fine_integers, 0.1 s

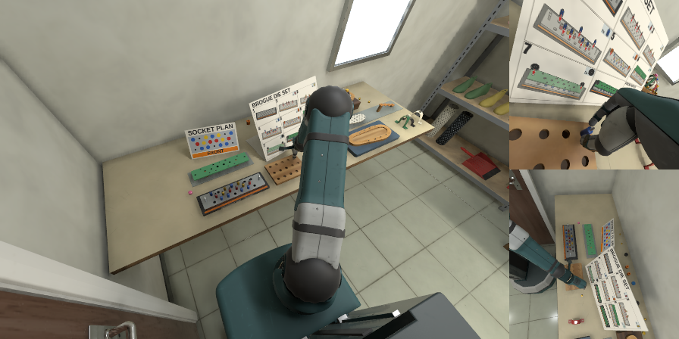R 585 -310 843, 2 -1 -100, 85 -53 3, 9, tips 15 30 124, 15 64 126, 6 44 75. Base. Head -23 52. Camera 9 144 1621, 57 -24 -79, -38 -92 0
58458,-31038,84250,27283,15119,190,934,1465,2962,12412,1544,6410,12551,613,4380,7452,0,0,0,-3949,9067

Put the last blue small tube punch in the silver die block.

58458,-31027,84271,27286,15119,188,503,1465,3362,12412,1544,5910,12551,592,4343,7411,-4,1,3,-3927,9081
